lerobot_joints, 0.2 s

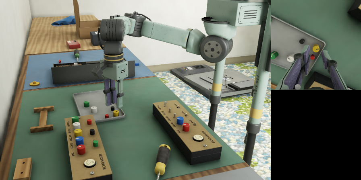R joints 46 98 -79 113 102 -97 -141, 660 84 62, 0 0 -100, -48 88 0, 30. Torso joints 561. Base. Camera 854 943 487, -27 -88 -40, -95 30 -1
{"j1.pos": 46.5, "j2.pos": 98.4, "j3.pos": -78.9, "j4.pos": 113.1, "j5.pos": 102.2, "j6.pos": -96.9, "j7.pos": -140.6, "grip.pos": 25, "t1.pos": 560.6, "forward.pos": 0.0, "left.pos": 0.0, "turn_left.pos": 0.0}

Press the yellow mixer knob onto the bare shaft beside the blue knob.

{"j1.pos": 46.5, "j2.pos": 97.7, "j3.pos": -79.6, "j4.pos": 113.6, "j5.pos": 101.3, "j6.pos": -96.5, "j7.pos": -140.5, "grip.pos": 25, "t1.pos": 560.5, "forward.pos": 0.1, "left.pos": 0.0, "turn_left.pos": 0.0}
